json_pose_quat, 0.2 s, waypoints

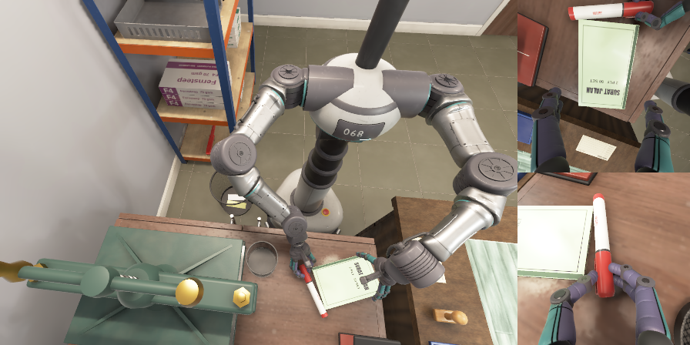R 431 -89 -15, 59 31 -75, 46 -89 0, 11, tips 0 -11 95, 8 10 96, -8 13 96. L 433 48 74, 5 -11 -99, -94 -34 -1, 83, tips 0 50 96, 8 -49 97, -8 -49 97. Camera 504 -200 700, -46 -6 -89, -10 99 -1
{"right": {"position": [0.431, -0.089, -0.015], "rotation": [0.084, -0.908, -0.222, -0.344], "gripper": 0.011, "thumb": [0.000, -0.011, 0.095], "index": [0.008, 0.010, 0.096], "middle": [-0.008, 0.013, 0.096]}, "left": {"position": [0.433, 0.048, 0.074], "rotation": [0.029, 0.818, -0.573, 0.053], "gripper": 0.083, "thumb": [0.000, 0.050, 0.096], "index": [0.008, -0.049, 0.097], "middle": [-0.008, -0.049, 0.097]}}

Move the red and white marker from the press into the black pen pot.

{"right": {"position": [0.431, -0.089, -0.013], "gripper": 0.000, "thumb": [0.000, 0.001, 0.090], "index": [0.008, 0.000, 0.092], "middle": [-0.008, 0.002, 0.092]}}
